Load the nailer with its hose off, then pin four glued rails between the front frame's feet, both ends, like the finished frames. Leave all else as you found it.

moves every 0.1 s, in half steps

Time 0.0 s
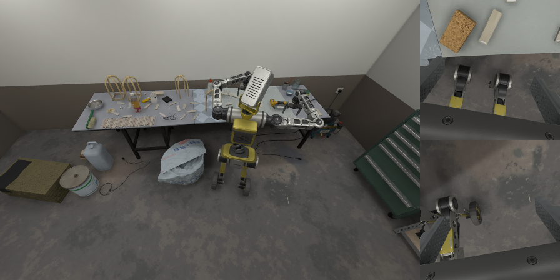C550 R688748540500600500598500480110e705717474 L590745597500600500598500480110e522707579

hold
R500500506503500499500
R500498530510502495500
R498496568524504492500
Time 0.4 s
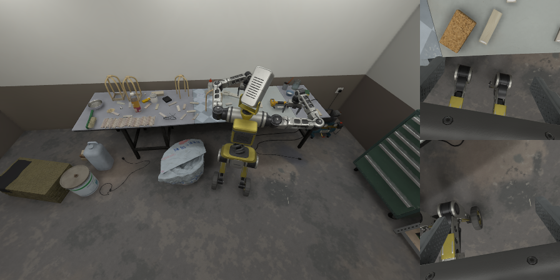C550 R688748544502600505598499479110e705717475 L590745597500600500598500480110e522707579

R493490606538504489500
R484482629547502488500
R477476632549498488500
R472472615546496491500
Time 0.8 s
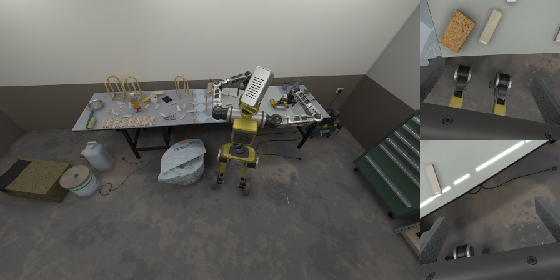C550 R684744570510592537598498478110e705713484 L590745597500600500598500480110e522707579

R473476584536496496500
R483486545520496499500
R494494517
hold
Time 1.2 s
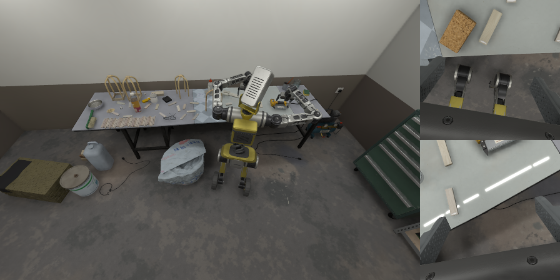C550 R681742579510587548598500480110e705712489 L590745597500600500598500480110e522707579

R500500500502500501500
hold
L493496502502494501500
L479486505504478501500e477472494
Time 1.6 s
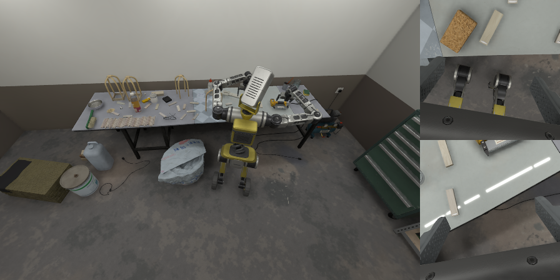C550 R681742579510587549598500480110e705712489 L589744597500600501599500484110e522707579

L460476509506460500500e465460491
L445466511508446501500e454456487
L433462514510436502500e447456482
L429458514512432502500e448460480
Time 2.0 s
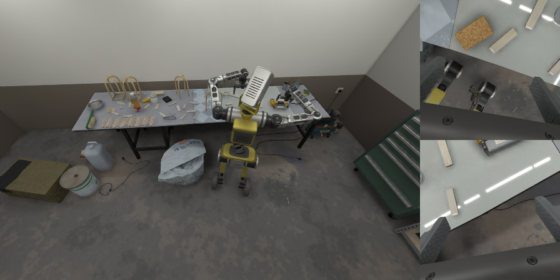C550 R681742579510587549598500480110e705712489 L576737600497600507597501526110e512698576

L428456516511430504500e451458476
L428456516512430502500e455456473
L428456516512430502500e457460471
L427458513513430500500e459456466
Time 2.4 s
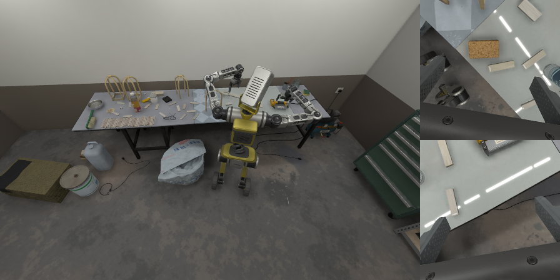C550 R681742579510587549598500480110e705712489 L561727603490599513571498570110e502689570

L429456514513430499500e460460464
L429456514516432497500e459470466
L426456515517432496500e461468462
L426456515519432494500e461470460
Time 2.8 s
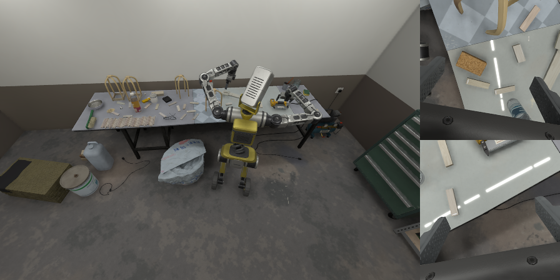C550 R681742579510587549598500480110e705712489 L545718606485597518527486595110e493681562

L428454516522432493500e464480465
L428456516522432491500e466488470
L428456516522434491500e471478464
L428456516522434491500e476476461
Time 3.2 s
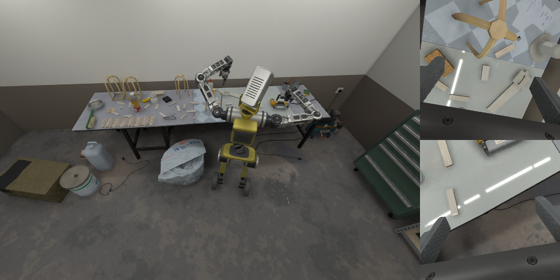C550 R681741579510587549598500480110e705712489 L529708609480595525477470593110e486677554

L428454516522434491500
L426456515522434491500
L427456513522434491500
L427456513525434490500
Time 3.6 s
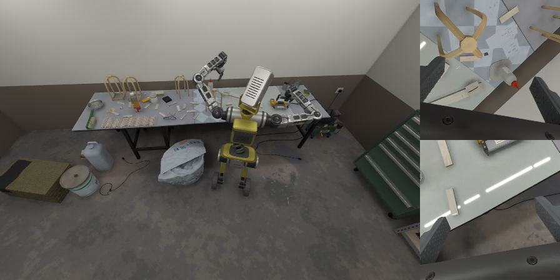C550 R681742579510587549598500480110e705712489 L514699612473592530434460564110e482675549

L427456513525434490500
L427456513526434488500
L428456516528436487500e492490482
L428454516531438486500e492490480
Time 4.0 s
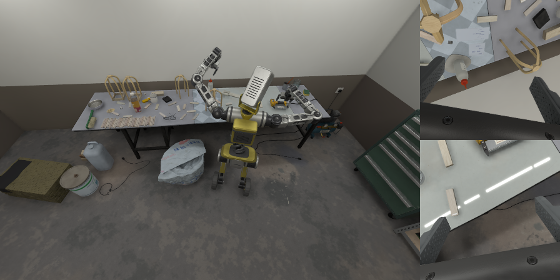C550 R681741579510587549598500480110e705712489 L498689615466588533410460516110e479674545

L429454514532440484500e492498488
L429456514532440482500e492504493
L428456516534440483500
L428456516536440484500
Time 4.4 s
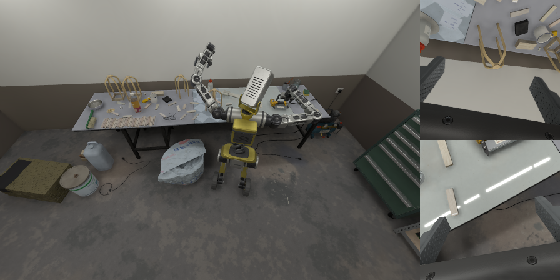C550 R681742579510587549598500480110e705712489 L482679618462584538410474466110e478673543

L431458515533442485500
L434458512532444484500
L443462511528452487500
L456472509522464491500
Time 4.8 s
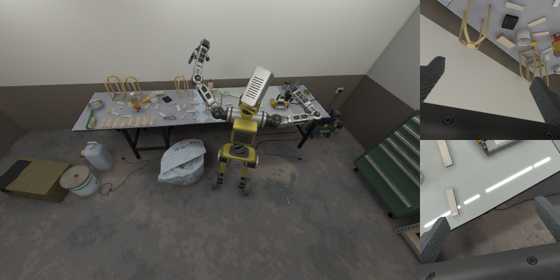C550 R681742579510587549598500480110e705712489 L468671621455580541428495430110e480672543

L470484506515476495500
hold
L497498501
L502498501500500500500
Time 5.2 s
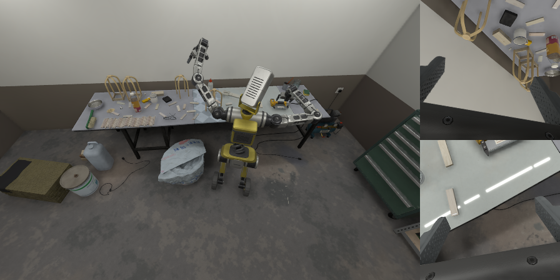C550 R681742579510587549598500480110e705712489 L466670621454579541434500425110e481671543

L500500500
R497498501498494499500 L488504498499494502500
R493492508493482495500 L461512496499482508500
R486486514488468491500 L430522493501468515500
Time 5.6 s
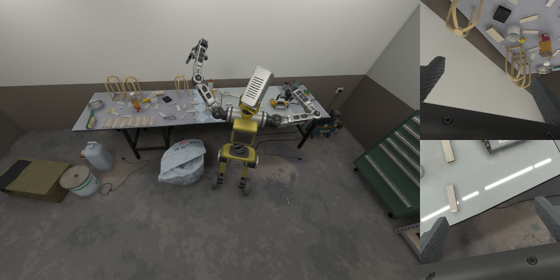C550 R680741580507588547599497489110e705711490 L460671621447577536441497419110e480672544

R480482520485456490500 L404532490502454524500
R477480521483448489500 L388534486504448529500
R476478523484442492500 L382534484508448535500e473540516
R474476524484440492500 L382534484512450536500e472546517
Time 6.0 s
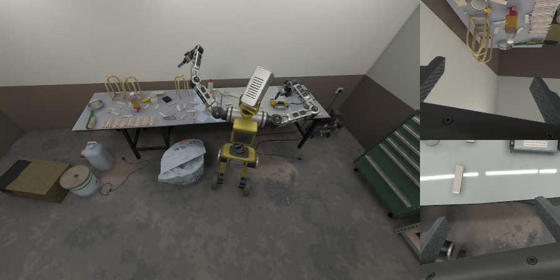C550 R675736584497593537595492529110e703708499 L436678617422561514477492403110e476678546

R473476526486440493500 L386532485514454537500
R473476526488438493500 L402524487514460537500
R474476524489438496500e477478551 L427518490512470530500e488534515
R474476524490438498500e472476552 L453512493509482521500
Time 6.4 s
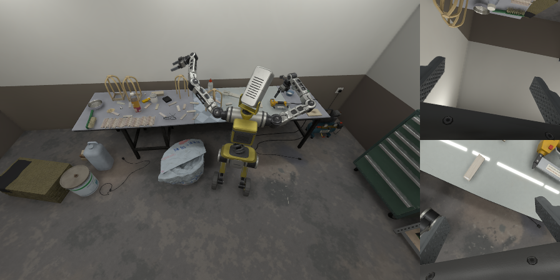C550 R669731590487596524572493569110e698703511 L417683615408540496504499400110e473686549

R476474523492438499500 L478506496
R476476523493438502500
R477478521494442504500
R480482518497450503500
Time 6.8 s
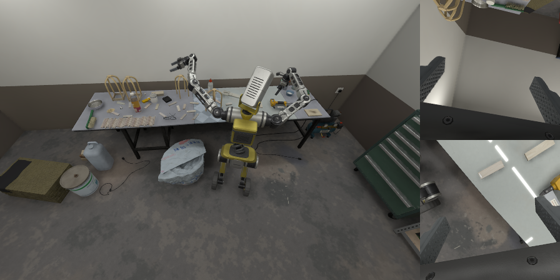C550 R664726595477597510535498593110e691700522 L416684614408538495506500400110e472687549

R486486514499460504500
R490490509499474502500
hold
R499498502500498500500
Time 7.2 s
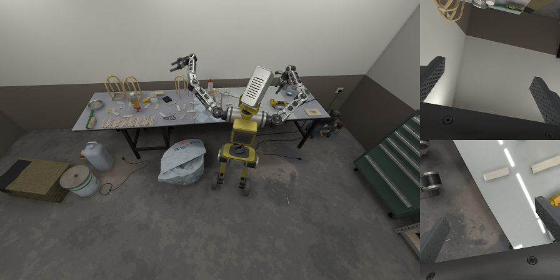C550 R662724596475597506520499598110e687699527 L416684614408538495506500400110e472687549

hold
hold
L503514499488506493500
L507532494474514484500
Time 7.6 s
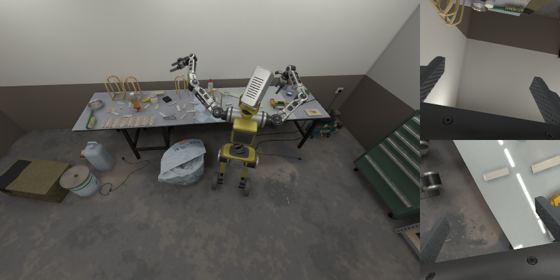C550 R662724596474596506520499598110e687699528 L416686614409541495502494400110e472687549

L508548490463522473500
L511558487455526466500
L514562484451530465500
L514564484451534465500
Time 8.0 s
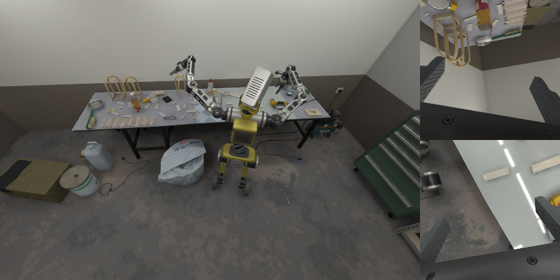C550 R662724596474596506520499598110e687699528 L419698611420560496477464409110e468690546

L514564484454538464500
L516564485456542462500
L516564485458544463500
L517564483460546464500
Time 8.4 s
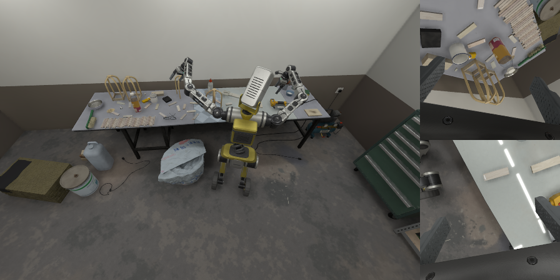C550 R662724596474596506520499598110e687699528 L423712608438579496440450437110e464693543

L519564484463548463500
L519564484467548462500
L517564483469550463500
L517562483471552464500
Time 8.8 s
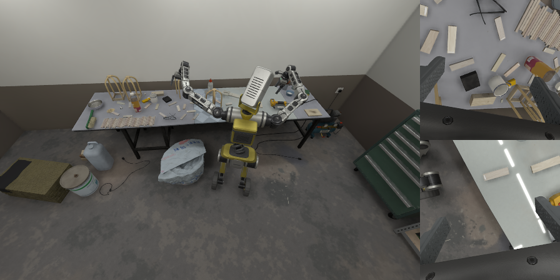C550 R662724596474596506520499598110e687699528 L427726604461592494411460477110e460698541

L519560484475554463500
L519560484480554463500
L516556485482554461500
L516552485485550465500
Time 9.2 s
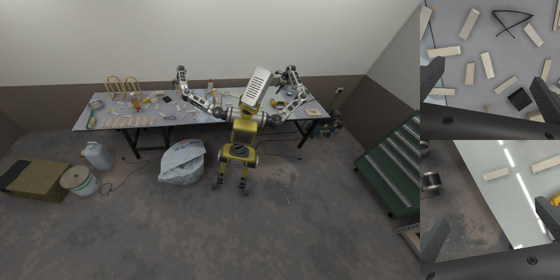C550 R662724596474597506520499598110e687699528 L430738601485598491403487519110e458703539

L513540488490540471500
L508528490493530478500
L506514496
L503504499499504497500e501494498
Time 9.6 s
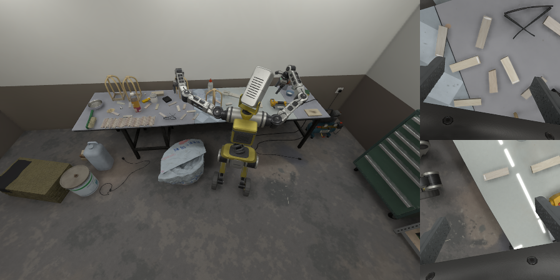C550 R662724596474597506520499598110e687699528 L432744599496599489407500537110e457706539

hold
hold
hold
L491526512507492503460
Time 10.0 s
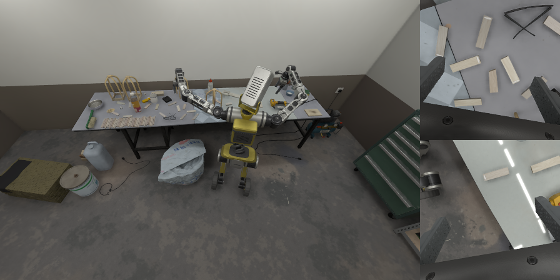C550 R662724596474597506520499598110e687699528 L432744600495599489407500536110e458705539

L485552524518482504460
L478578537526474503460
L475590544533468504465
L471600549535464502500
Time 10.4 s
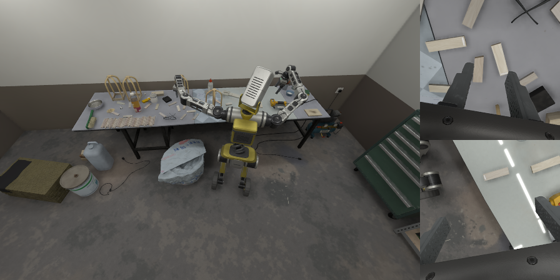C550 R662724596474596506520499598110e687699528 L427761608493599508402492515042e455711536

L468604552538462501500
L468604552539462499500
L470604551539464498500
L471598549537466497500
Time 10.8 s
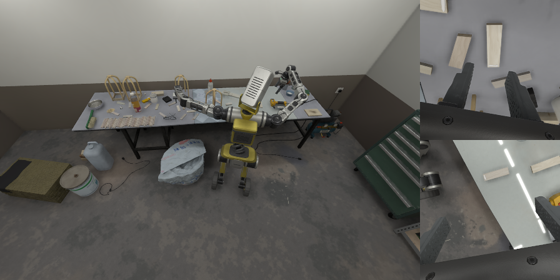C550 R662724596474596506520499598110e687699528 L421784619488594532401492486042e454717535

L472590547536468494500
L477572538530474494500
L484552526522482498500
L491526514
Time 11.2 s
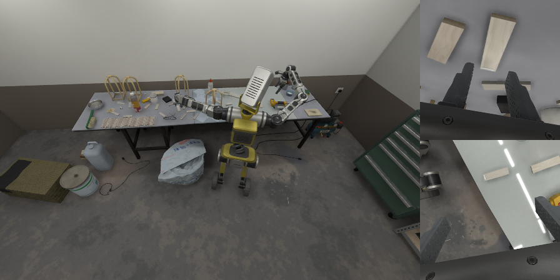C550 R662724596474597506520499598110e687699528 L416797625484587547405499468042e457722541

L496508505504498500500
hold
hold
L500522500
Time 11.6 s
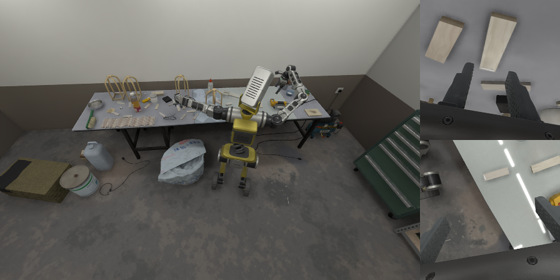C550 R662724596474596506520499598110e687699528 L416798626484586548405500468042e457723541

L498544499500498500500
L500548500
L500536500
L500520500
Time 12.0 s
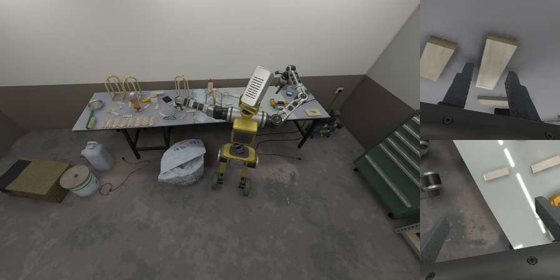C550 R662724596474597506520499598110e687699528 L416807626484587547406500467042e459727544

L500508500500500500460
L499500502500500500460
L500500500500500500472
hold
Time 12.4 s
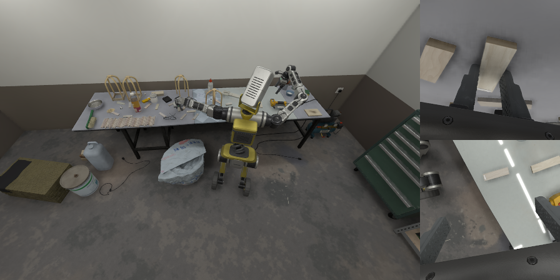C550 R662724596474597506520499598110e687699528 L416807626484586548405500467027e460728545

L501496498
L503472497498498499500
L509452493496492499500
L526462482495478496500e476468461
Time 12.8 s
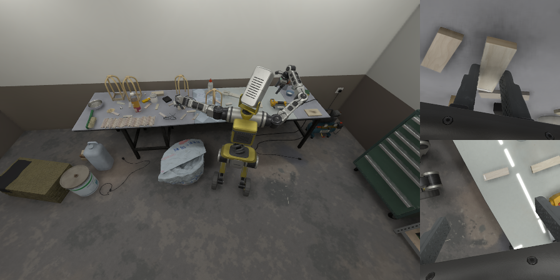C550 R662724596474596506520499598110e687699528 L417801625482587545407500463027e458724542

L543484471494464493500e476478457
L550494468494458493500e482490461
L557496461491450495500e488496468
L564498453491442495500e492500476
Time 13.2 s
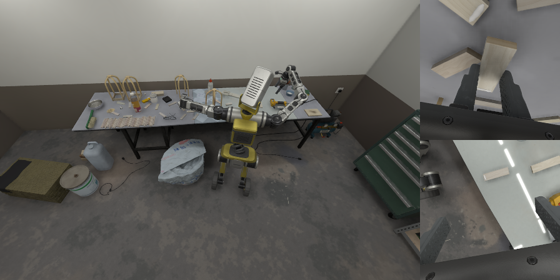C550 R662724596474597506520499598110e687699528 L429800617473591533424501434027e453721534

L572496450494436498500
L578496446496432500500
L583496443497430503500
L584496441498428506500
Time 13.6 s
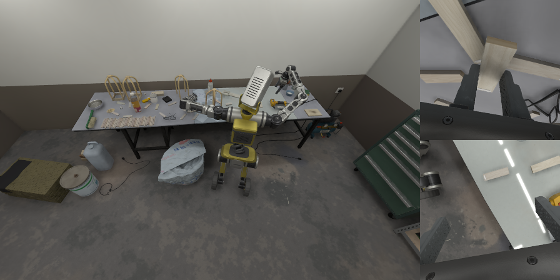C550 R662724596474597506520499598110e687699528 L446798605460591514465499406027e453721532

L581496443499430508500
L580498446501434509500
L569498453501444509500
L552500464501456509500
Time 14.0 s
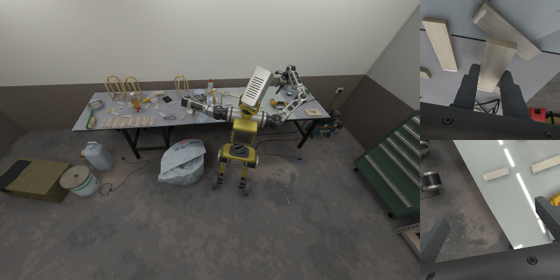C550 R662724596474597506520499598110e687699528 L462797595452587496509500400027e456721539

L532500478500472506500
L514500490
hold
hold
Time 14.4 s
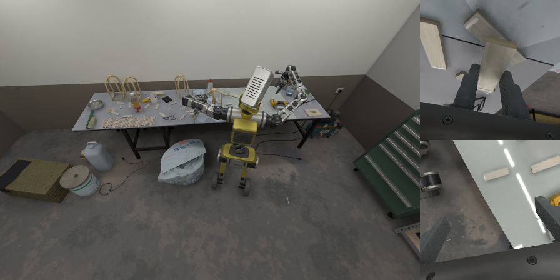C550 R662724596474597506520499598110e687699528 L465797593451586491517500401027e457721541

L495502502
L473504509500500496500
L451506522502500490500
L440508546502498488500
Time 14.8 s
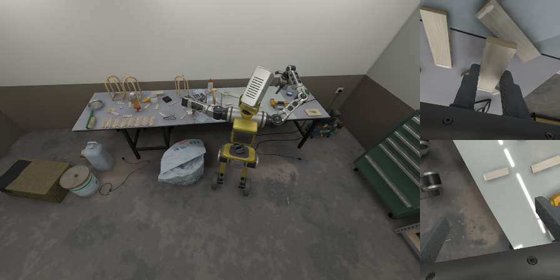C550 R662724596474597506520499598110e687699528 L457798596455589492518500402027e456721540

L443512566502500490500
L471514579502500494500
L496514575e543502563
L506520551
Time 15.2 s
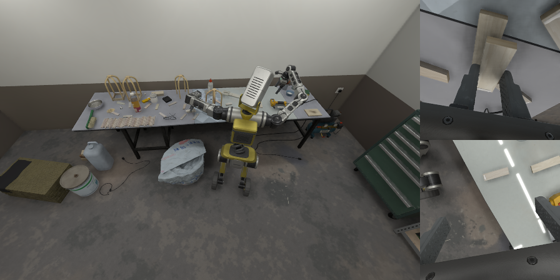C550 R662724596474597506520499598110e687699528 L452801612458590492518500402027e462722550

L504524523
L500518504
L499506502501500498515
hold
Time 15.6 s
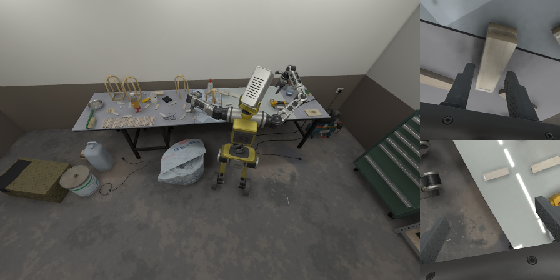C550 R662724596474597506520499598110e687699528 L452804613459591492518500402042e465723553

L500500500
hold
L502500501
L502508501502500490500
L504514500503500480500
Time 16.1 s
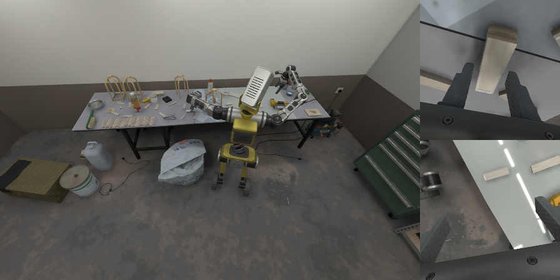C550 R662724596474596506520499598110e687699528 L453805613461592493518500402042e465723553

L504516500504500478500
L504514501505500481500
L502508501502502488500
L500504500500502496460
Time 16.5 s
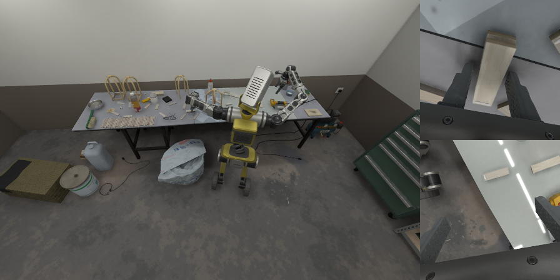C550 R662724596474597506520499598110e687699528 L453808613474596495517500402042e463724551

L502500501501500498460
L502500501500500500464
L500500500
L500500500500500500500
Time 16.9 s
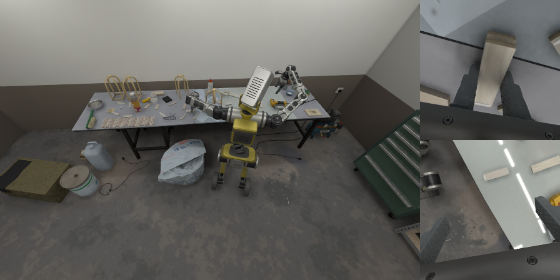C550 R662724596474597506520499598110e687699528 L453808613474597495517500401027e463724551

hold
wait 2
R501502498500502500460 L500496500
R504508489496514499460 L500472500
R508514478493528495460 L499442502500502500500
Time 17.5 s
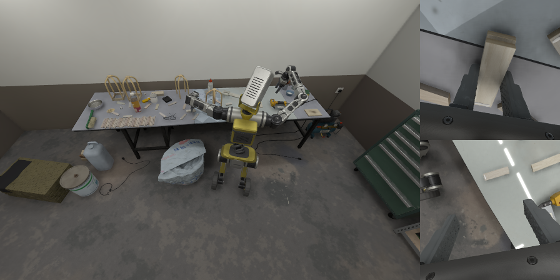C550 R662725595475597506524500597070e688699527 L453806613474597496517500401027e463724550

R513522466489546494472e526502465 L500412506500506500500
R514528456488558493500e530500454 L500394513499512497500
R515534448486564493500 L500382517499516497500
R516536446484568492500 L500378517497518497500
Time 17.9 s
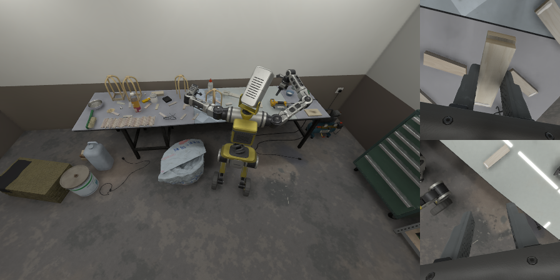C550 R665730587483598506560506580042e694700518 L453784616476597497509500400027e460718546

R518534447483570494500 L501376520497518497500
R516534446483570494500 L501378520499518497500
R516536446482570491500 L508378520499520497500
R516534444482570491500 L516380519499522497500e521456518
